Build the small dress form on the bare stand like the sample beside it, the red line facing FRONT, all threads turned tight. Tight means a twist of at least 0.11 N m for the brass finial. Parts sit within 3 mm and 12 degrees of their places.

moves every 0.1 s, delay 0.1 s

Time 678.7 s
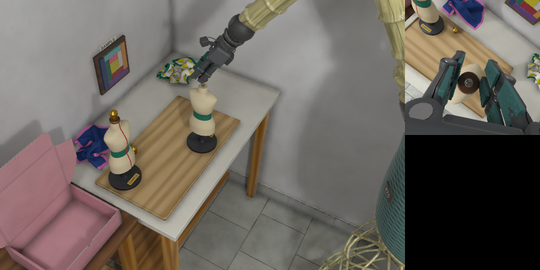C546 R502727550444583508515500599034e598592494

R500505501
R500505500
R500505499
R500505499
R500505499
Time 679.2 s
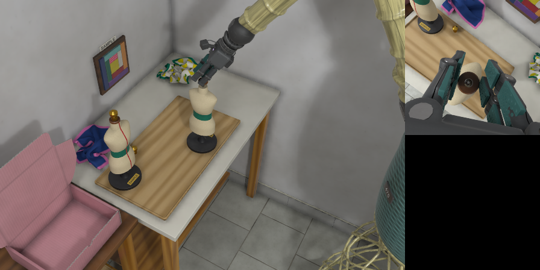C546 R502731550444583508515500599034e598592499

R500505500
R500505500
R501505499
R501505499
R500504500500500500522
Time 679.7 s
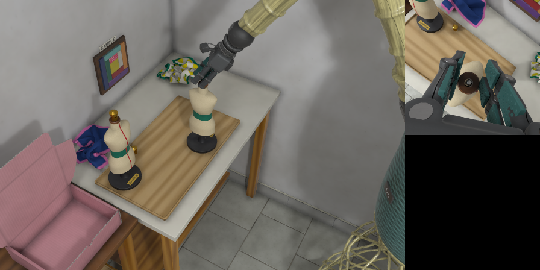C546 R502733550444583508515500599034e598593502

hold
hold
hold
hold
hold
hold
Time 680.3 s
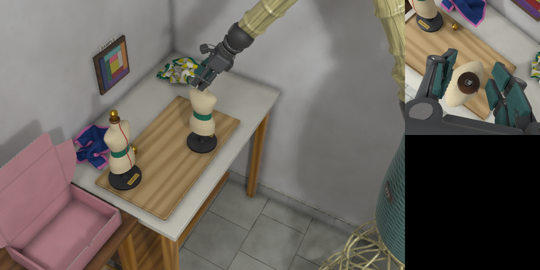C546 R502734550444583508515500599056e598594504

hold
R488503500500498500500
R474506502500495499500
R462512502499492497500
R456516500499491495497
R455521498500490492500
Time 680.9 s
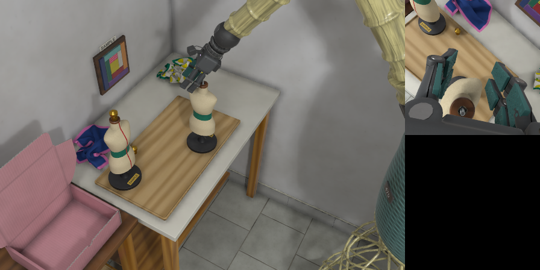C546 R487739551448585501504501600053e582603497

R457525495501489489500
R459530493501489488500
R461533492502489488500
R464534492502489489500
R465535490502489489500e463555488
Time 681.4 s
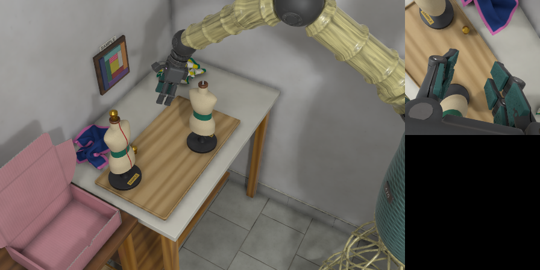C546 R467754548467594495485501599053e560625486

R467536487503489490500
R468537485503488491500
R470538485503488491500
R472538486504488492500
R474540486504488493500
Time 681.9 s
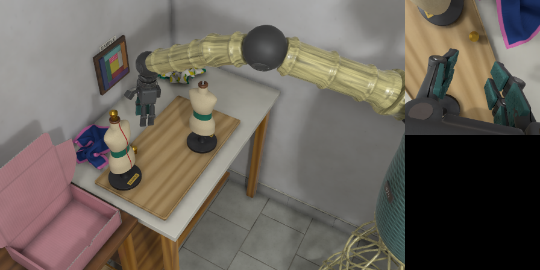C546 R447777540490599495461501592053e541662482

R476541486503490493500
R480541489503492495500
R485539492503494497500
R492532495501496499500
R496524497500498500500
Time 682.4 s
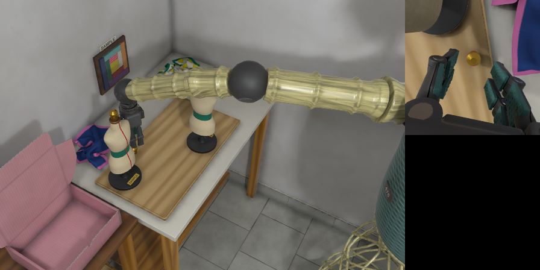C546 R438797534501600500449501586053e535686485

R499512499
hold
hold
hold
hold
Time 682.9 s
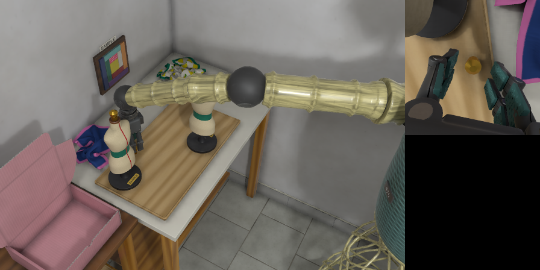C546 R438801534500600499448501586053e535692487

R500500500
hold
R500500500
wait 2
R500508500
R501516500
R501517500
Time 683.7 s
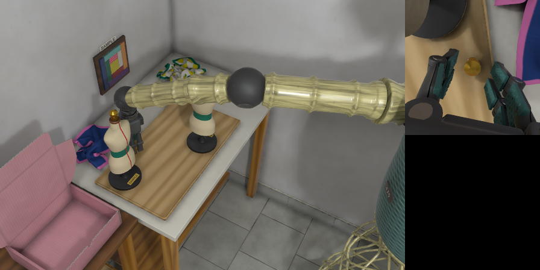C546 R438805534500600499448501586053e535695487

R500511500501500500500
R500505499
hold
hold
R500500500500500500460
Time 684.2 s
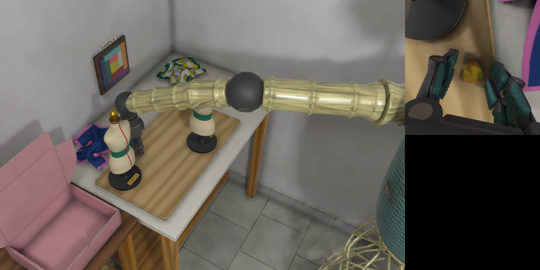C546 R437808534500600500448500586054e535697487

hold
hold
hold
hold
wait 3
R501498500
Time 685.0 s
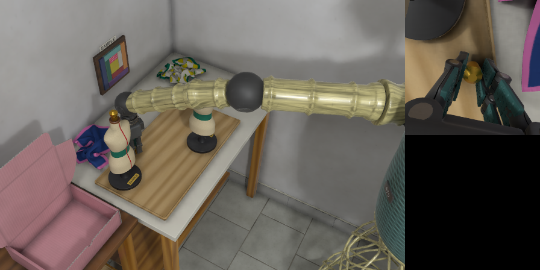C546 R437809534500600500448500586024e535697487

hold
hold
R500499499
hold
R500497500
R501486501e500492495
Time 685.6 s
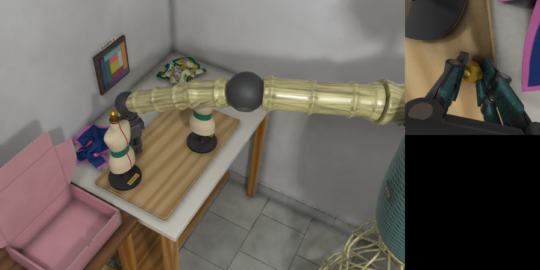C546 R438808534500600500448500586024e535697487

R503472502500499500500
R507461504500497500500
R510456507500496500500
R513456510500496499500
R515457512500495499500
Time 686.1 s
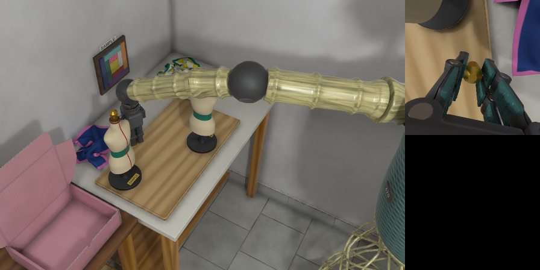C546 R441791537500600500445500583024e536679484

R518456514500493499500
R521453515500492500500
R524452513500491500500e513456497
R527451511500490499500e515456495
R530453508500489499500e518455494
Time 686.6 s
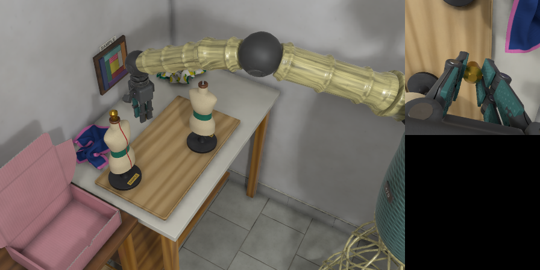C546 R450769544499600500435500576024e542660484

R533454506500488499500
R535456503500487499500
R537457500500486499500
R539458499500486499500
R540460500500486499500
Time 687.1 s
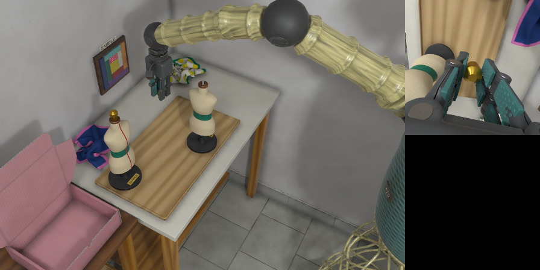C546 R471742547499600500417500556024e558628479

R542463501500486499500
R544467502500487499500
R547476503500489499500
R547487504500491499500
R538498505500495499500
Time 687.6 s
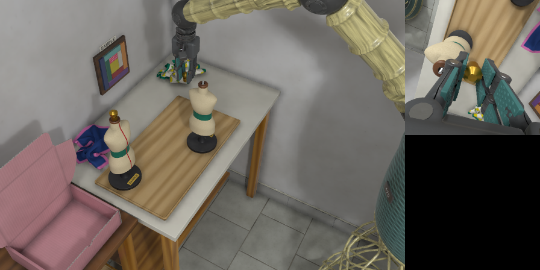C546 R495726548499600500407499536024e575608478

R527505505
R514506503
Re499501497
hold
hold
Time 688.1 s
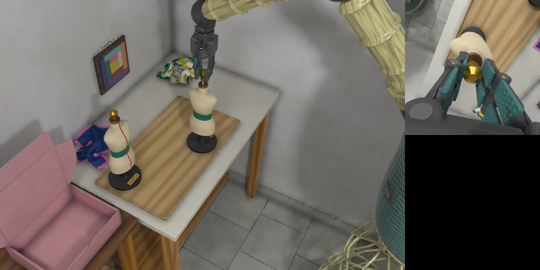C546 R505727550500600500406500533024e578605479

R500500500
R500501500
R500502500
R500502499501500500500
R500502499
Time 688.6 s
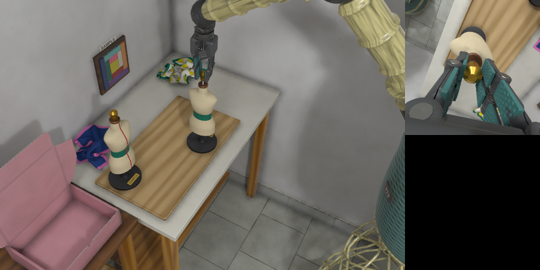C546 R504728550500600500406500533024e578606479

R500503499
R500504499
R501505500
R501505500
R500504499
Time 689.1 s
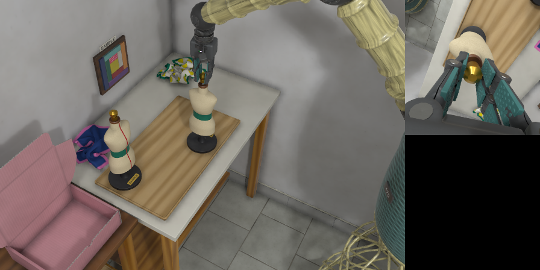C546 R504730549500600501406500533024e577607478

R500504499
hold
R501499499
hold
hold
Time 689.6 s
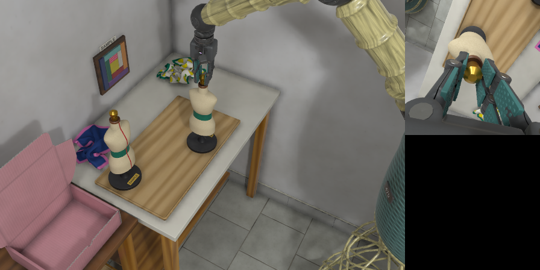C546 R504731549500600501406500533024e576607479

hold
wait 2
R501499499500506500500
R501500500499516500500
R500500499499531500500
R500500499499544500500
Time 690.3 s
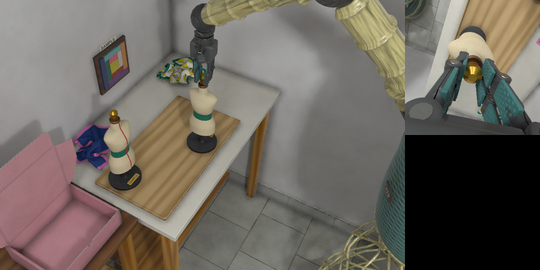C546 R504731550500600500413500549024e574609475

R500500499500551500500
R500500499500552500500
R501500500500552500500
R501500500500552500500
R500500499500551500500
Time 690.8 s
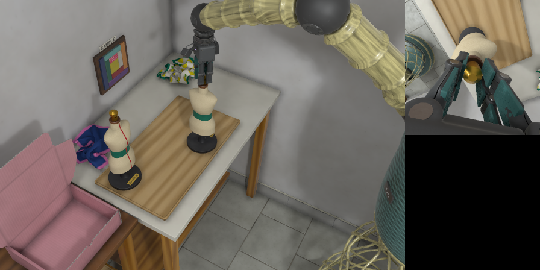C546 R504731549500600500490500599024e565620460

R500500499500552499500e485526476
R500500500500552499500
R500500500500548500510
R501500500500529500500
R501500500500510499500
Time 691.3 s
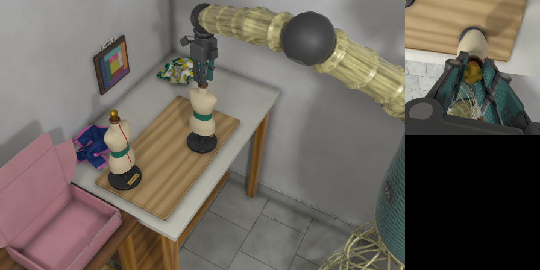C546 R504731549499600500573501568032e559631451

hold
R500500499500496500500
R500500499500478500500e504492505
R500499500500459500500
R501499501500450500500
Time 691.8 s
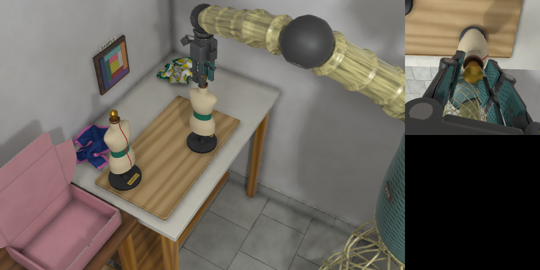C546 R504731549500600500559500581035e561628454

R501499500500448500500e512478518
R500499500500448500500
R500499499500449500500
R500500500500449500500
R501500500500449500500e516480526
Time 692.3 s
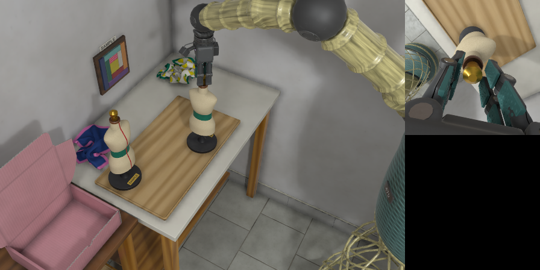C546 R504731549500600500475500597035e567618463

R500499500499448500500
R500499499499448500500
R500499500500448500500
R501500500500449500500e517484531
R500499499500449500500
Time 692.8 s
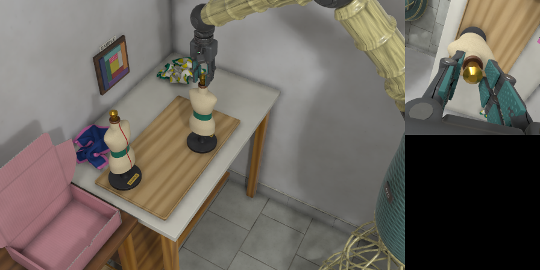C546 R504732549500600500405500533035e576607480

R500499499499448500500
R500500500499448500500
R501500501500449500500
R500500500500449500500
R500499499500449500500
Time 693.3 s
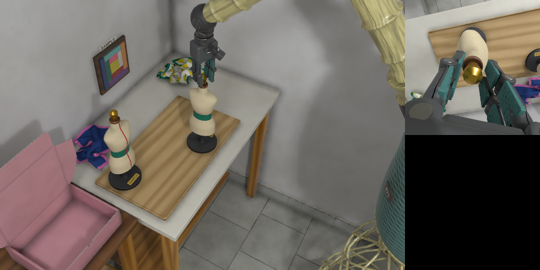C546 R505732550501600500420500439035e586601500

R501499499500449500500
R501499500499449500500
R500500500499449500500
R500500500500449500500
R500500499500449500500
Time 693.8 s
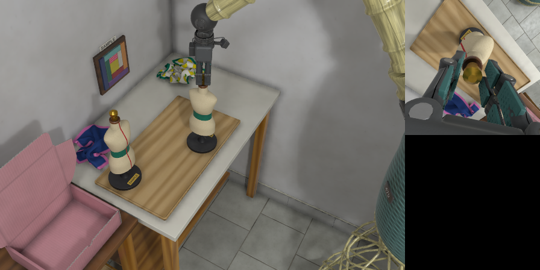C546 R505731550501600500506500400035e596601522

R500500499500449500500
R500499499500448500500
R501500499499449500500
R500500500499449500500
R500500500500448500500
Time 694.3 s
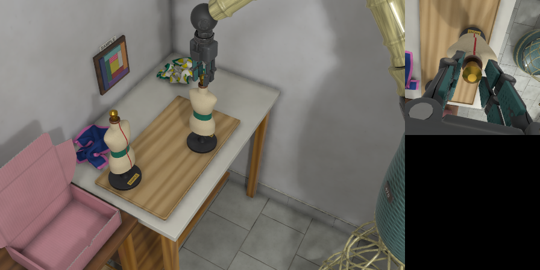C546 R505732550501600500591499458035e605609547

R500500499500449500500
R500500499500449500500
R500500499500449500500
R501500499500452500500
R501500500500470500500
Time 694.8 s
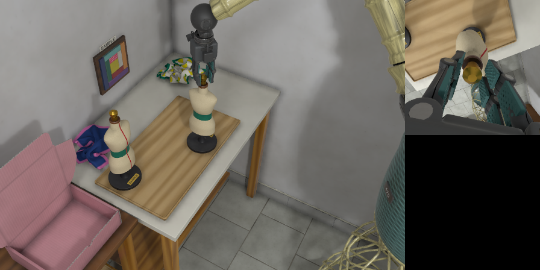C546 R505732550501600501590499543035e610617561

hold
R500499498500499500500
R500499498500500500485
hold
hold
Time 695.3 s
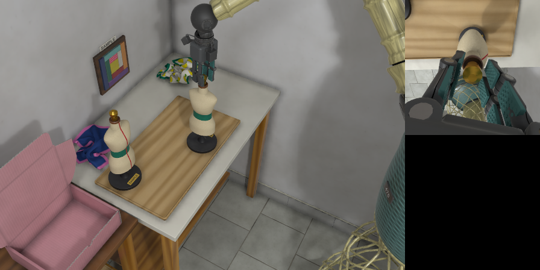C546 R505732550501600501575499566028e611621565

hold
hold
R500500500500500500492
hold
hold
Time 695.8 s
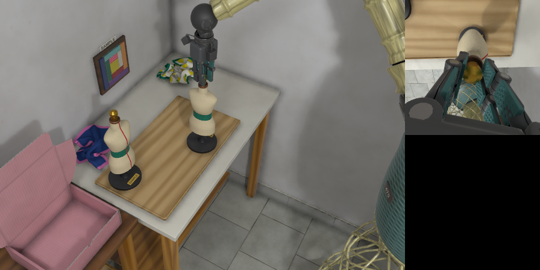C546 R505732550501600500575499566025e611621565

hold
R501500500500507500500
R501500500500517500500
R500500499500532500500
R500500499500546500500
R501500500500553500500
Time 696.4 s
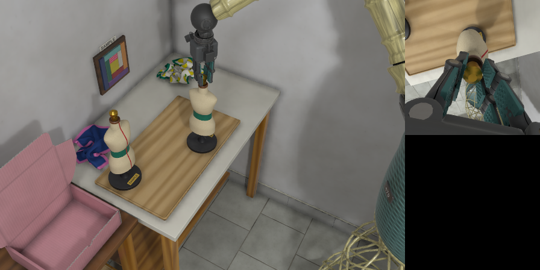C546 R505732550501600500597499525025e609615558

R501500500500554500500
R501500500500555500500
R501500500501554499500e486482462
R501500499501554499500
R501500500501554499500
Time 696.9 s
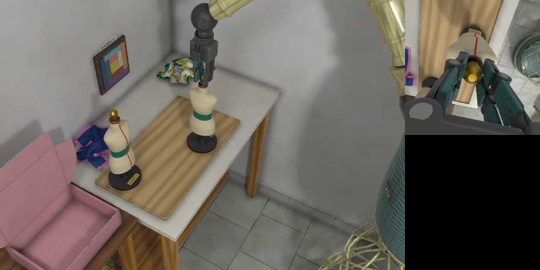C546 R504732550500600500572500430025e602605538

R501500500500554499500
R501500499500554499500
R501500499501555499500
R501500499501554499500
R501500499500553499500
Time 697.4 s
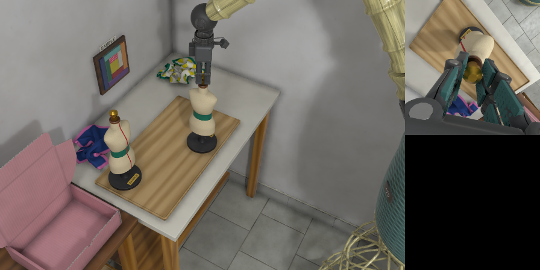C546 R504732550500600500477500403025e593600515

R501500500500554499500
R501500500501554499500
R501500499501554499500
R501500499501554499500
R501500499500554499500
